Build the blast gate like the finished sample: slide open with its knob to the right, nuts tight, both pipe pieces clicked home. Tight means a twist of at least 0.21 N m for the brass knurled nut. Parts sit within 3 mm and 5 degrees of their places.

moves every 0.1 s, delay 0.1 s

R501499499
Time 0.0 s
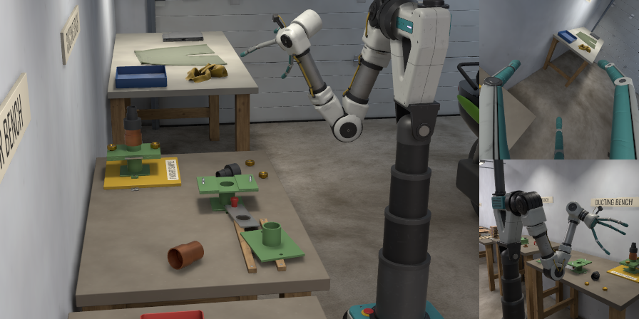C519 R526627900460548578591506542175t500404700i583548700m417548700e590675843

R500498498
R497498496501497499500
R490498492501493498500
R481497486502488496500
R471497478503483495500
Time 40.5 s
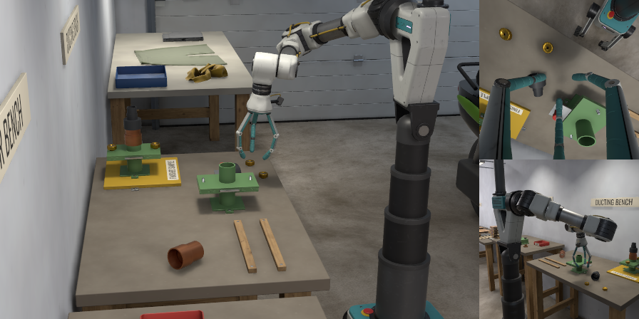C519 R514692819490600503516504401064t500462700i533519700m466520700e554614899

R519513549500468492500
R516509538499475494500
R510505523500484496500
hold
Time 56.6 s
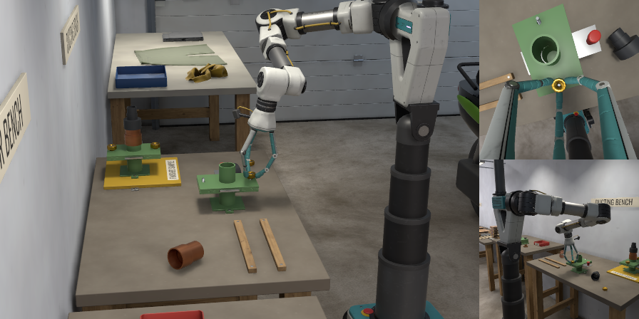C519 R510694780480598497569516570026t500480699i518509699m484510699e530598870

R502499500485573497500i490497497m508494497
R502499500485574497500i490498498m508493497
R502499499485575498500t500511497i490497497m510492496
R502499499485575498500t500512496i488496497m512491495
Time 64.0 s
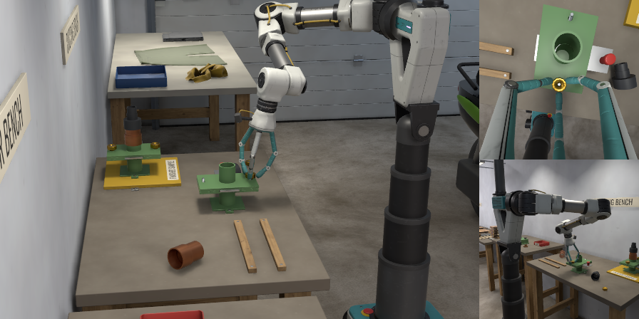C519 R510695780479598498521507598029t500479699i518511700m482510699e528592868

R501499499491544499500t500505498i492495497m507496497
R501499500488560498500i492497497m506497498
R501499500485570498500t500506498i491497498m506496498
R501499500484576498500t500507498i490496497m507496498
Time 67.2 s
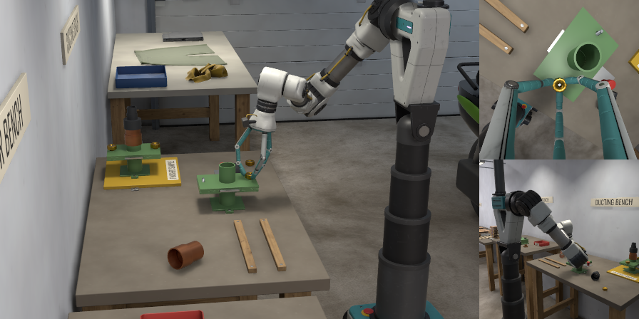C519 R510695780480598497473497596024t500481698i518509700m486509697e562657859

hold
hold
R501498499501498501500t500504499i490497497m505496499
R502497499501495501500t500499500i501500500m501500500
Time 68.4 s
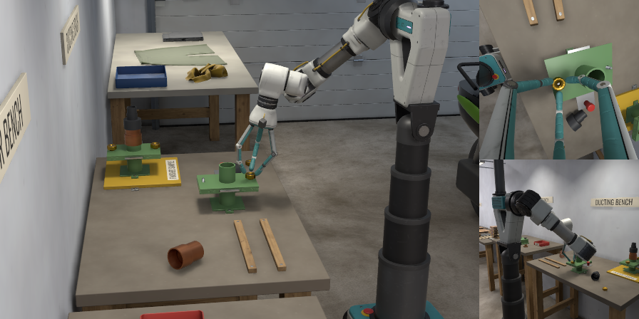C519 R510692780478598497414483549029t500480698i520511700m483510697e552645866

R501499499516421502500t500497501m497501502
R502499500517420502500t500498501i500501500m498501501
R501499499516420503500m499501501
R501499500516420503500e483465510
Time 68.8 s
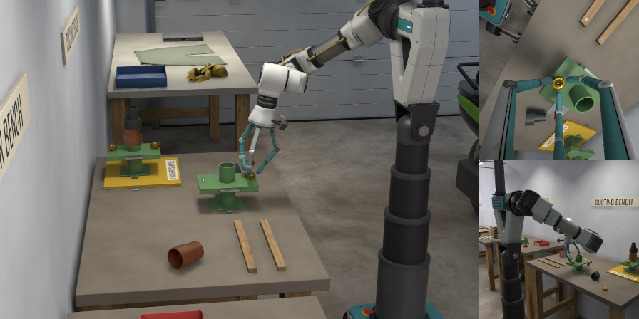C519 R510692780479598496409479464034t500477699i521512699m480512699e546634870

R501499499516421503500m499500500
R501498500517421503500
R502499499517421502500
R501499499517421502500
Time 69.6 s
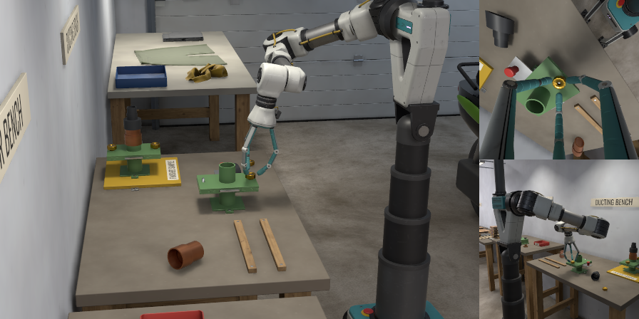C519 R510692780480598497552508415035t500476699i521512699m479512699e536616873

R501499499517420503500
R501499499517420503500
R501499499517421503500
R501499499517421502500
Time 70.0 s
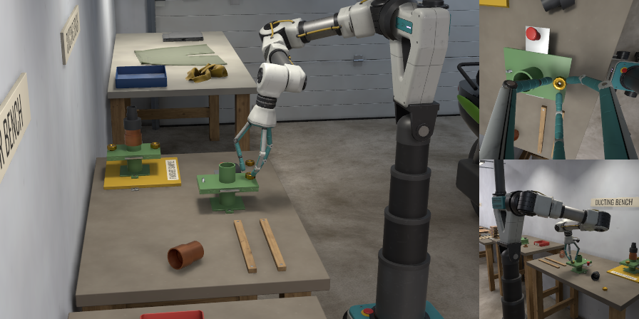C519 R510692780480598497595519475035t500476699i521512699m479512699e533607872

R502501499517421502500e493473497
R501503499516422503500
R501506499515429503500
R501507500512439502500
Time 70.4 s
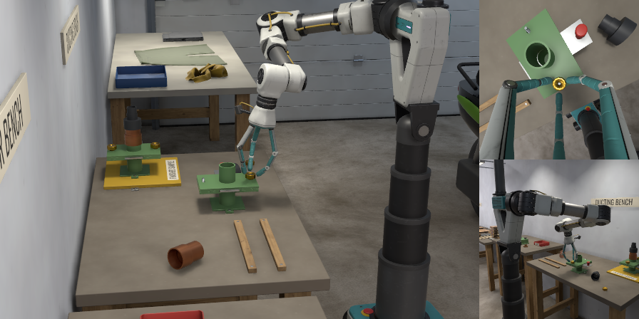C519 R510692780480598498573517567035t500476699i521512699m479512699e530599870

R501507500509455501500
R501505500506469501500
R502503499504483501500
hold
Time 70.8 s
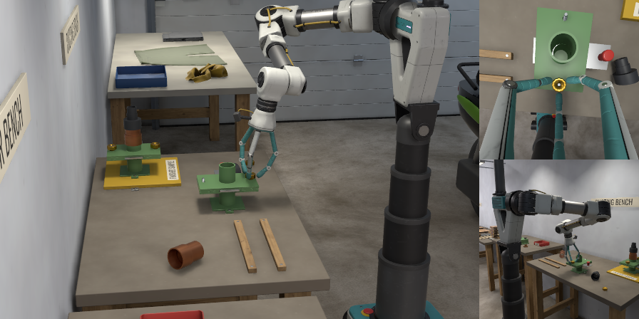C519 R510695780479598497525508597035t500476699i521512699m479512699e529595869

hold
R501499499500499500500
hold
hold
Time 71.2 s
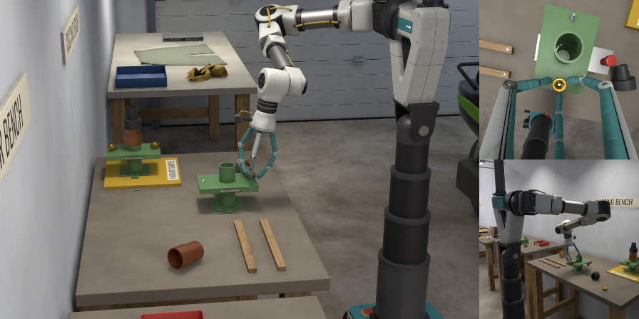C519 R510695780479598498518506598035t500476699i521512699m479512699e529594868

R500499499500502500500t500502500i498499500m502499500
R500499499499505500500t500504500i496498500m504498500
R500499499497515500500t500504500
R500499499494527499500t500504500i496498500m504498500
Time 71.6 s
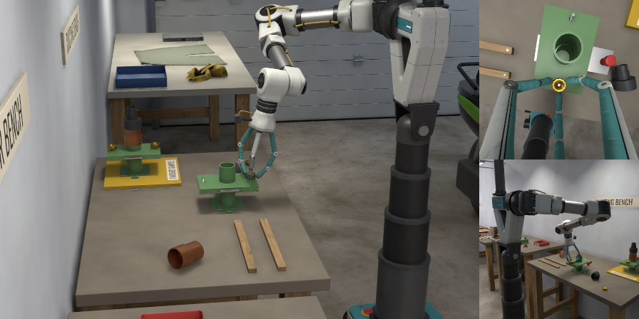C519 R510695780479598497518507598033t500477699i520512699m480511699e529594868

R501499499491545498500t500503499i496498499m504498499e504513506
R501499499488560498500t500507498i490494497m510493497
R501499499486571498500t500511496i485492494m514489494
R501499499484576498500
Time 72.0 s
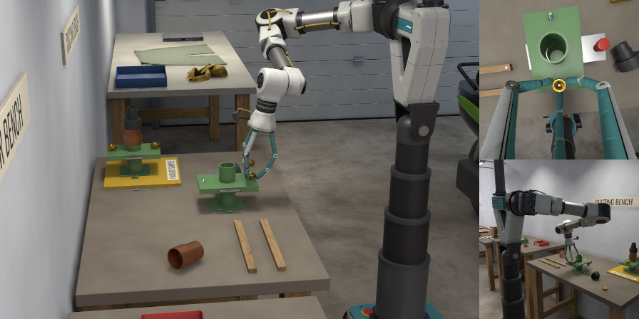C519 R510695780480598498556514582027t500480699i517509699m484511699e530598869

R501499500484578498500i486494495
R501498500483579498500t500507498i492497498m507492497
R501498499483579497500e511526507
R501499499483579497500
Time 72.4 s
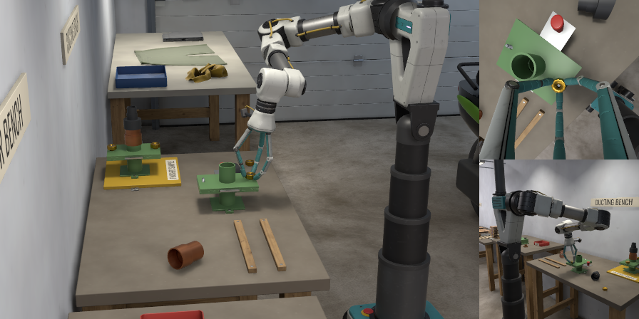C519 R510695780480598498595520522025t500480699i516509698m484510699e533607871

R501499499483579497500m507492497
R501499500484579498500
R501499500484580498500
R501499500484580498500e513527503
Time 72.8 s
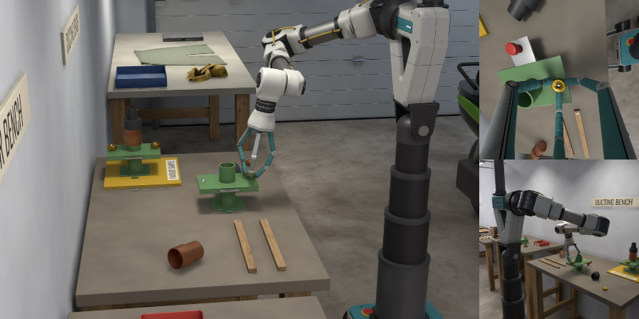C519 R510695780481598497572512431025t500480699i515510698m483510699e536615872

R501500500484579498500i495495499
R501500500483579498500
R501500499483579497500
R502500499483579497500t500507498i493494498m509490496
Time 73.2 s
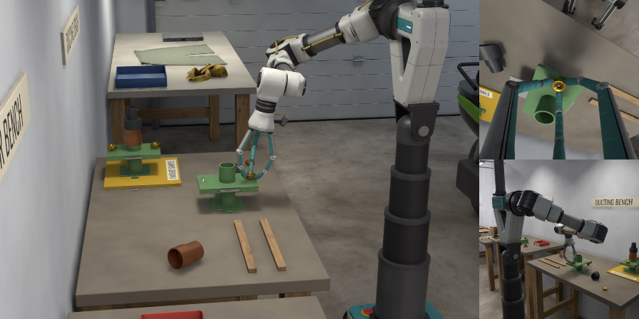C519 R510695780480598497495495400026t500481699i516510699m483510699e540624872

R502500499483579497500t500508498i491493497m510489495
R502500499484579498500t500509497i489492496m512488494e519531495
R502500499484579498500t500510497m513488494
R502500499484579498500i489491495
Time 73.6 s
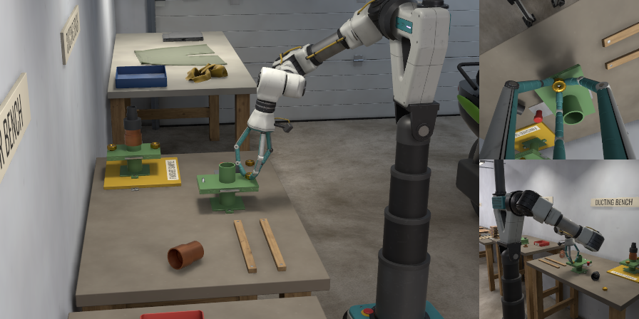C519 R510695780480598496429483432025t500481698i516510699m483510699e546635871

R502500499484579498500m512487494
R502500499483579498500i488491495e525535487
R502500499483579498500
R502500499484578498500
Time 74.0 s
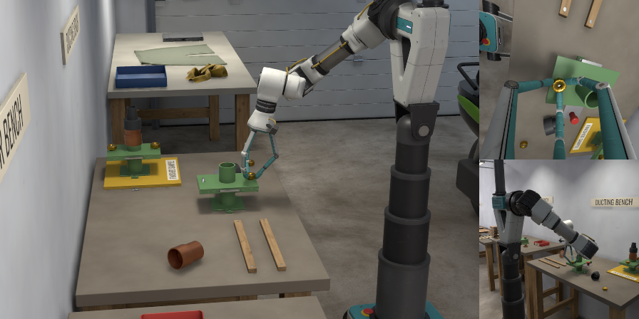C519 R510695780480598497403480512025t500482698i516510699m484510699e553645867

R502500498485571498500
R502500498488561499500m509488496e525527480
R502500498491546499500
R501500498494531500500
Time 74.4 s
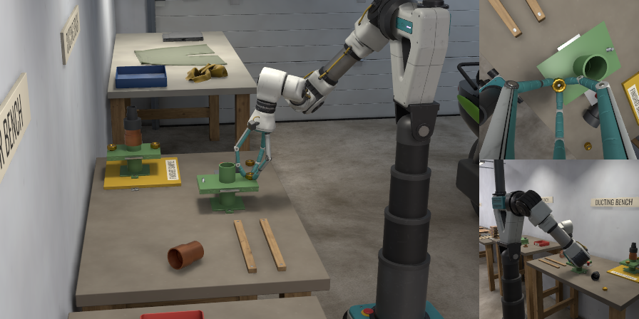C519 R510695781480598497450492586025t500481698i517509699m485510697e561656860

R501499498496517500500
R501499498498508501500
Ri486493495m507488497
hold
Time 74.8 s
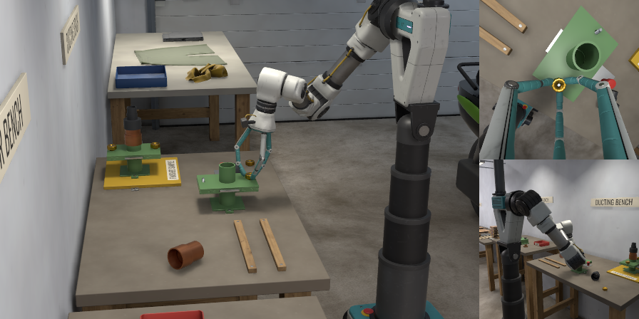C519 R510695781480598497475497597025t500481698i517509699m486510697e564659857

hold
hold
R502499498500498500500t500505499i493496498m504494499
R503497498501496501500t500499500i500499500m501500500
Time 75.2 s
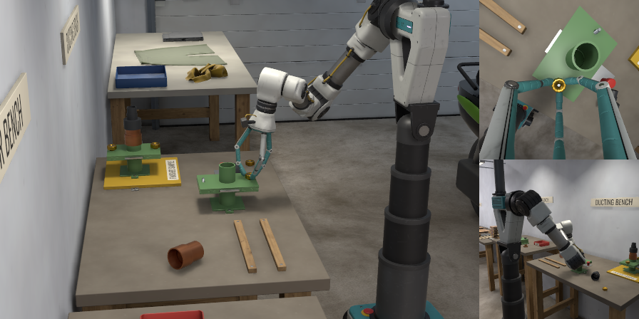C519 R510695781479598498476497597025t500481698i517509699m485509697e564659857

R503495498502488501500i501500500m499500500
R502493499504477501500t500498500i501500500m499500500
R501490498508459502500i501500499m498500500e473470525
R501489499512443502500t500499500i500499499e464458531
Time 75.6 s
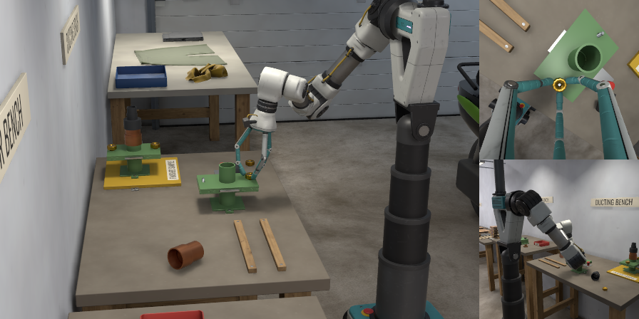C519 R510695780479598497466495594029t500479698i519511700m483510698e563658858

R501491500514432503500e463453532
R501495501516427502500e470457527
R502498501516425502500t500499500i502501500m499501500e475461522
R502499500516424502500t500498501m498501501
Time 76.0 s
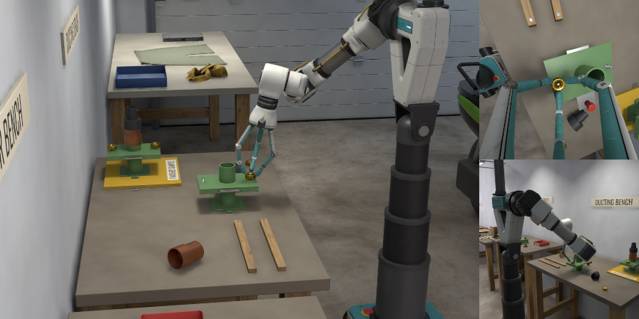C519 R510692780478598497416483551030t500478698i519510699m482511698e552645866

R501499500516424502500m497501501
R501499500516424502500i501501500m498501501
R501498500516423502500t500499500
R501499500516423502500e484466511
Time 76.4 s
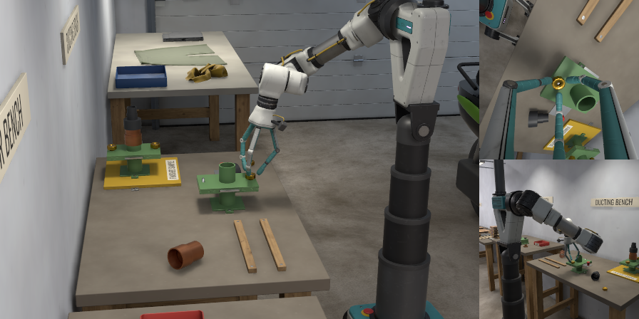C519 R510692780479598496404478481034t500476699i521512699m480512699e546635871

R501499499516423502500
R501499499516424502500
R501499499516424502500e489476504
R501498499516423503500
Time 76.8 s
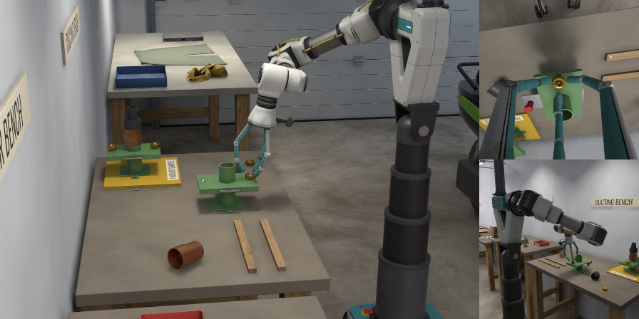C519 R510692780480598496461488409036t500476699i522512699m480512699e541625873

R501499500516423503500
R501498499516423503500
R501499499516424503500
R501499499516424503500
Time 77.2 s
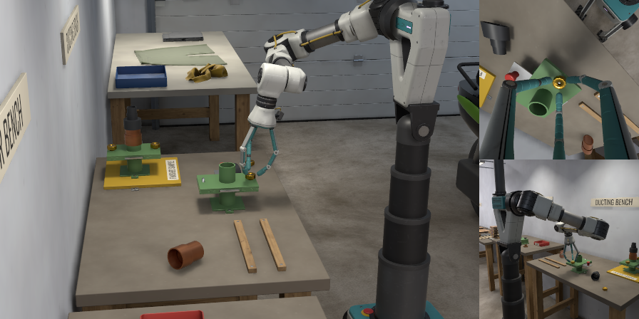C519 R510692780480598496541505409036t500475699i522512699m480512699e537618873

R501499499516423503500
R501498500517423503500e490471499
R502499500517423503500
R501499499517423503500
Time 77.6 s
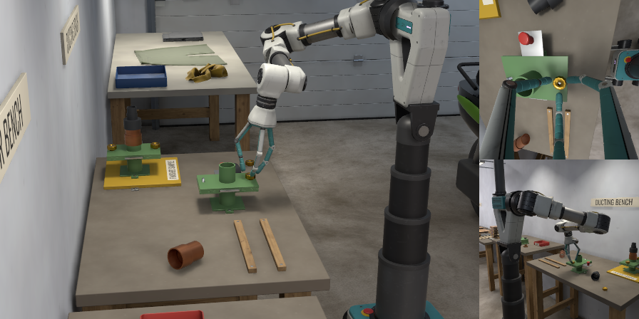C519 R510692780480598497590517461036t500475699i522512699m480512699e534610872

R501501499516424502500
R501503499516425502500
R501506500514431502500
R502507500513440502500
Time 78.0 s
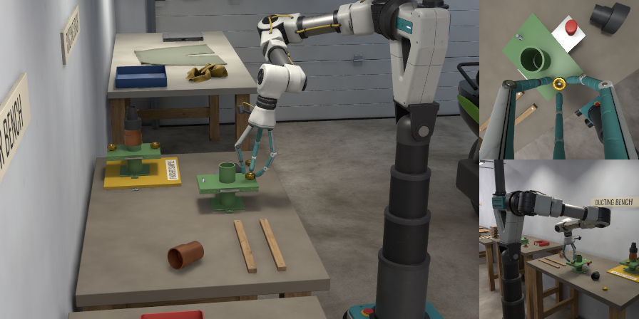C519 R510692780480598498588519543036t500475699i522512699m480512699e531602871

R502507499509455502500
R501505499506469501500
R501504499504483501500e499494500
R501501499502492500500e499495499
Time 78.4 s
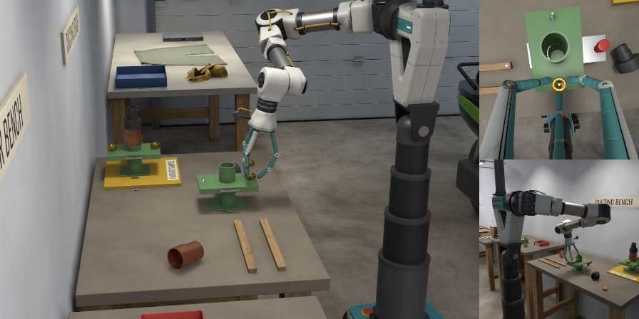C519 R510695780479598497542511590036t500475699i522512699m480512699e530598869

hold
hold
hold
R500499500499502500500t500502500i498499500m501499500
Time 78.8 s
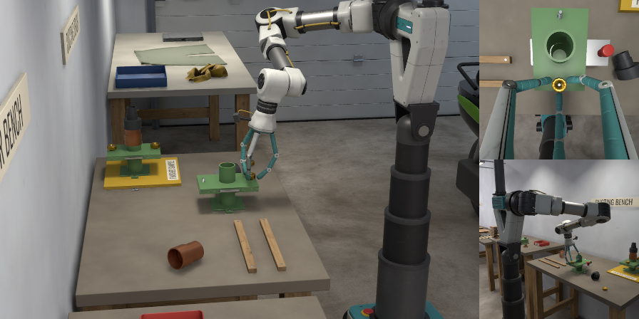C519 R510696780479598498536510593036t500475699i522512699m480512699e529597869

R500499499499505500500t500505500i496498500m503498500
R500499499497515500500
R500499499495526500500t500504500i496498500m503498500
R501499499491542499500t500501500m501499500
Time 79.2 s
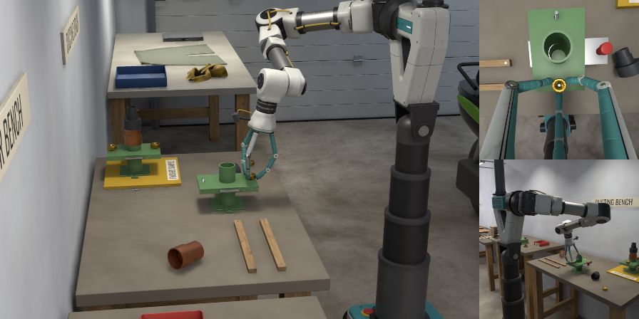C519 R510695780479598498544511589029t500480699i519511699m482510699e530597869

R501499500488556498500t500505498i493496497m506496498
R501499500487565498500t500508497i489494496m511493496
R501499500486569498500i489496497m509494497
R501498500486570498500t500509497i489496497m509495497
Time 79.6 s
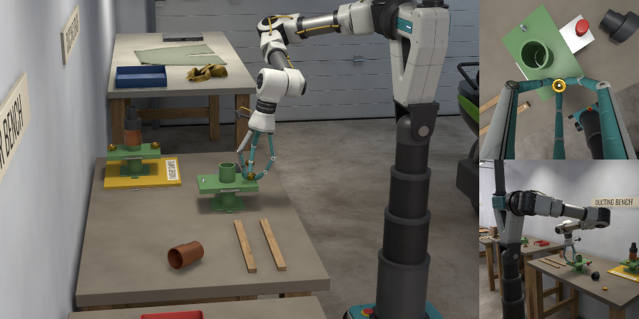C519 R510696780480598497585519549026t500481699i517509699m484509699e531603870

R501498500485571498500t500510498m510494497e509521507
R501499500485571498500t500510497i488495496m511494496
R502499500485571498500t500511497i488494497m513493496
R502499499485571498500t500512496i487492496m515492495
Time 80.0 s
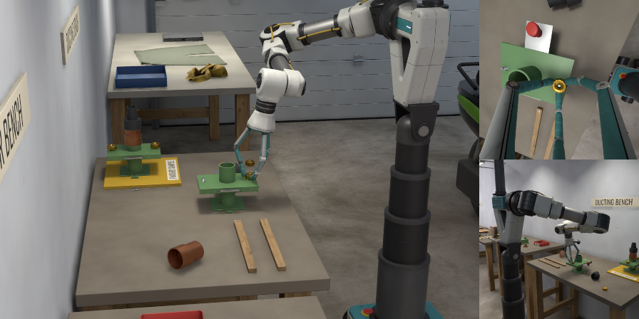C519 R510695780480598497597519483025t500481699i516510698m483509699e534610872

R502499499485571498500i486492496
R502499500485571498500
R502499499485571498500m515493494
R502499499485571498500
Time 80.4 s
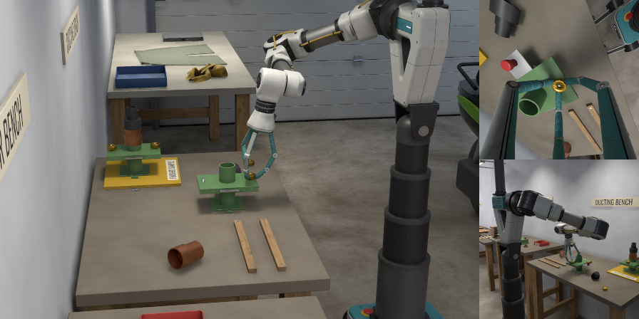C519 R510695780480598497557509418025t500482699i516509698m483509699e537618872

R502499499485571498500e514525502
R502500499485571498500
R502500498485570497500t500510497m517492493
R501500498489565493500
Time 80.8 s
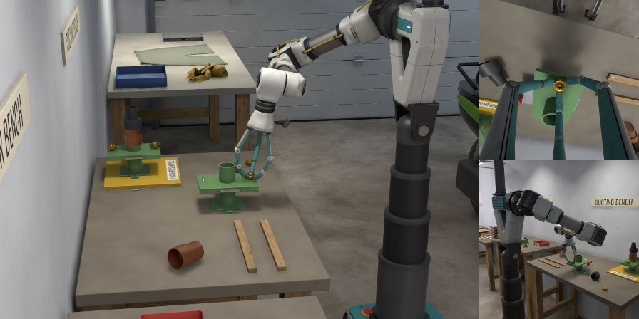C519 R510695781480598497484494401025t500483698i517510699m483510700e541627872

R499501497492557489500
R499501496495544488500t500509498i482495495m513489494
R499501496498531490500i480498495m510486495
R499500498499518494500i481501495m510484494
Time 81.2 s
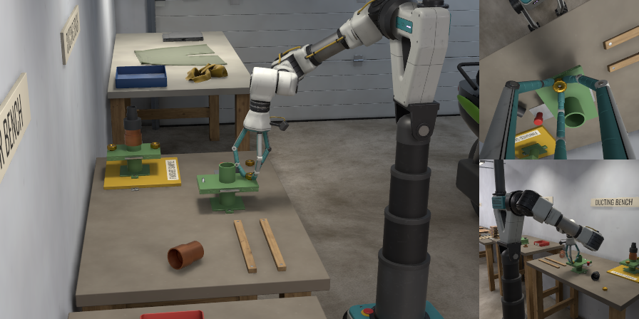C519 R510696780489599498424490435024t500482698i518504699m487513698e544633869

Rt500510497i481504495m509483494
Ri481506496m509482495
R501500499i481507496m508481495
hold
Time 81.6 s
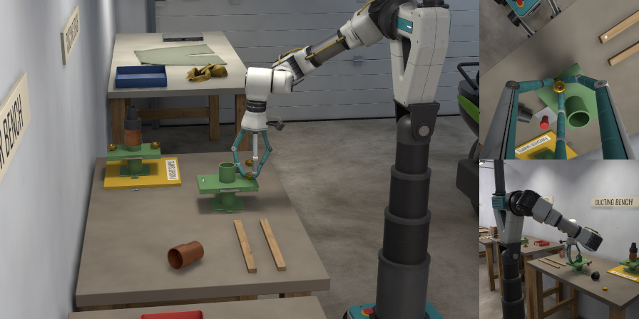C519 R510696780493600498417493444024t500482698i518504699m486514698e544634867

Rm508480495
Rt500514496i476506494m514475492
Rt500525491i462498486m526468484
R500500499500501500500t500533486i452492478m537462476
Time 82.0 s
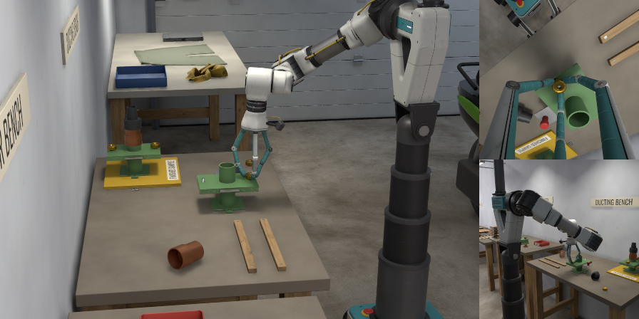C519 R510696780493600498417493444023t500483698i517505699m485513698e544634867

R500500500500503500500t500533485i452492477m538462474
R500500500500507500500i452493478m538461474
R500500500499511500500t500532486i452494478m535461476
R500500500499515500500i452495478m535460476e502502501
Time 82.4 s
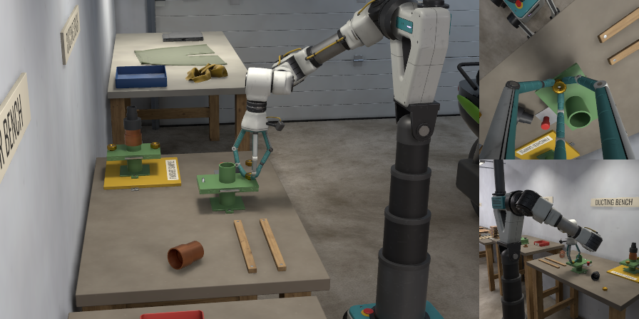C519 R510696780493600498415493447022t500484697i516504698m485513698e544635867

R500500500499518500500
R500500500499519500500i452496478m535459475
R500500500499520500500
R500500500499520500500i451498478m534458475
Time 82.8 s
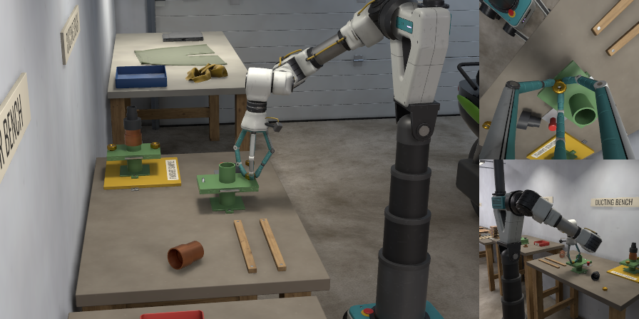C519 R510696780493600498407493463022t500484697i516504698m485513698e545636867

R500500500499520500500
R500500500499520500500t501531487i451499478m533457475
R500500500499516500500
R500500500499513500500t501531487i451501478m533455474
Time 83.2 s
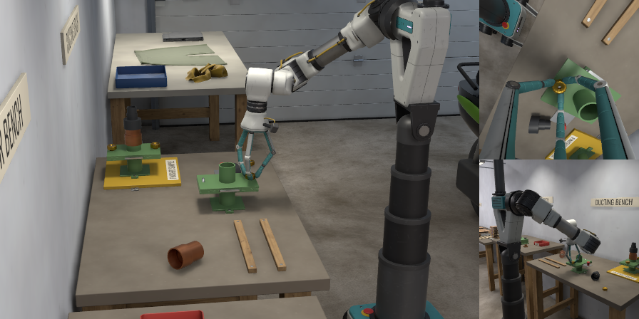C519 R510696780493600498402492483022t500484697i516504698m485513698e546638866

R500500500499510500500
R500500500499509500500t501531487i450502478m532455474
R500500500499508500500
R500500500500508500500t501531487m532454474
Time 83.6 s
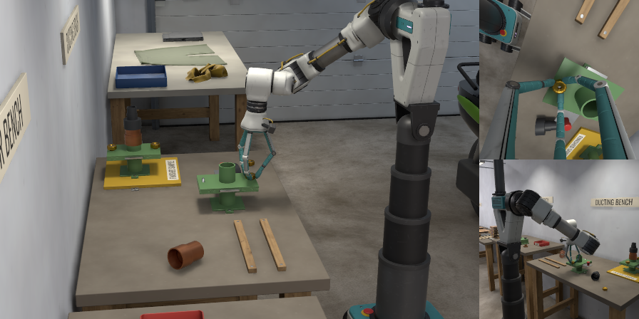C519 R510696780493600498401493493022t500484697i516504698m485513698e547639866

R500500500500507500500
R500500500500507500500
R500500500499508500500
R500500501499508500500
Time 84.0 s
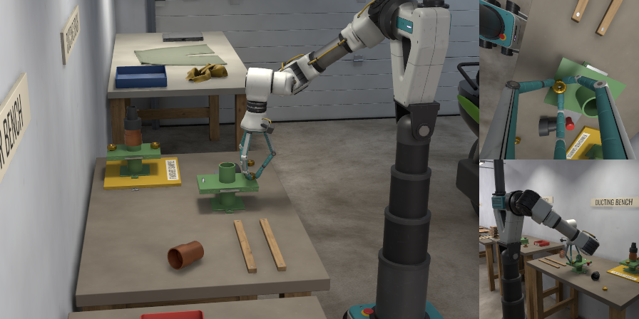C519 R510696780493600499400493499022t500484697i516504698m485513698e547640865

R500500501499508500500
R500500500500508500500
R500500500500508500500
R500500500500508500500
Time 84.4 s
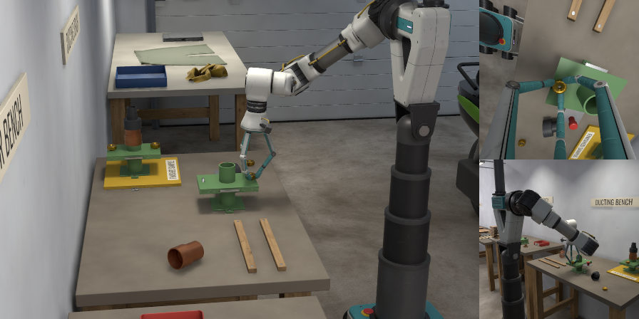C519 R510696780493600498400493507022t500484697i516504698m486513698e548641865

R500500500499508500500
R501499499500499500500
hold
hold
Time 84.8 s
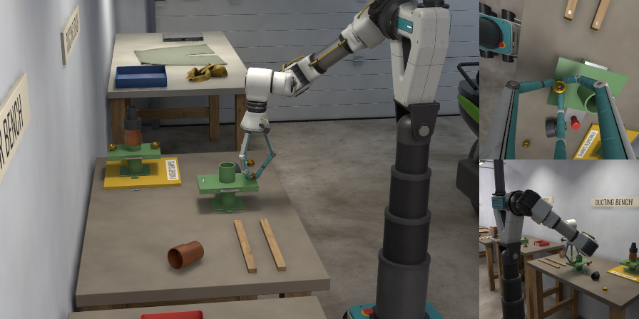C519 R510696780493600498401493511022t500484697i516503698m486513698e548642864

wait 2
R501499500t501525491i458500483m529462480
Rt500510497i485498495m512487495
Rt500499500i501500500m500500501
Rt500499500i501501500m499500500
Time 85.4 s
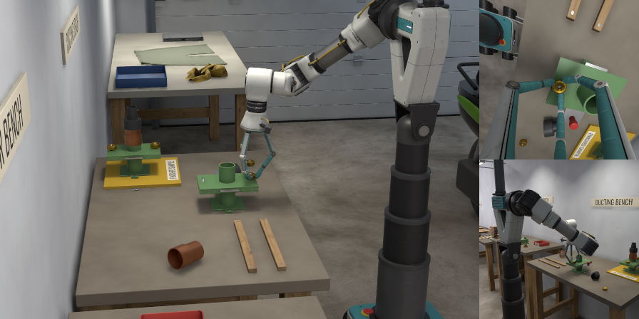C519 R510696780493600499401493507023t500483698i517504698m486514698e548641864

Rt500499500i500502500m497500500
Rt500498500i500502500m497500500
Ri500502500
Ri500502500m499500500
Rm501499500
Rt500501500
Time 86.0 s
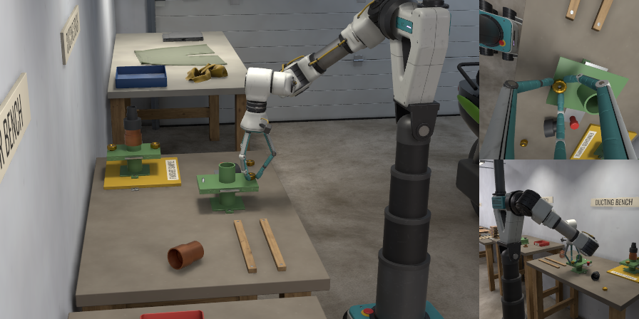C519 R510696780493600498401493508030t500480698i520506699m482515699e548641865

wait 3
R502486499t500495500i504503500m496501500e495492503
R503474503500499501500t500492500i506506500m494501500e488479510
R504469519501491505500t500492501i505507500m493501500e492472529
R505473538502481509500m495500501
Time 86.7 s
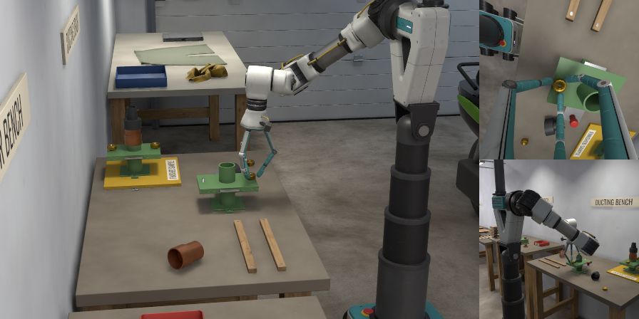C519 R510694780493600498401493508033t500478698i522508699m481515699e547639865

R505486556503472513500t500497501
R505497567504467516500i500501501
R505505573506464517500
R504508574508464516500
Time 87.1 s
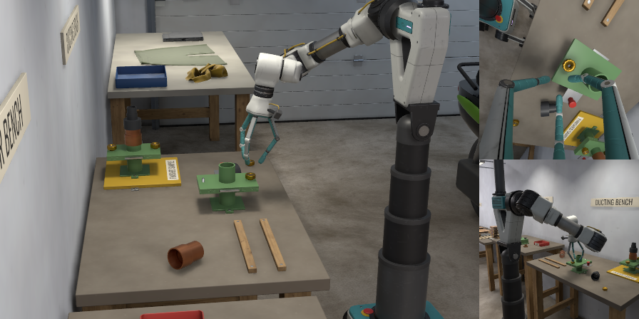C519 R510687795481598498403481484046t500471699i526514699m475515700e550631882

R503509574510463512500
R502509573511464508500
R500509573512463501500
R499508574512463496500
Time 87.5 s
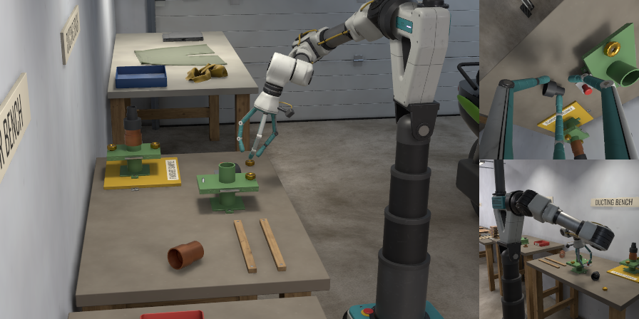C519 R510690815469595496418471451046t500471699i526514700m475515700e566620906

R497508574512463490500
R496508574511463485500
R496508572509464482500
R495507568507465482500
